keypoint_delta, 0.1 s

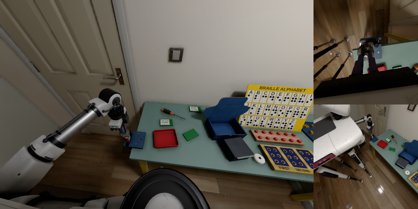R -183 495 312, 0 100 -1, 4 1 100, 15. Base. Camera 656, 0 70 71, 100 0 0

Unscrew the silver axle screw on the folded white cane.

R500500500483501505517501495 B500500500
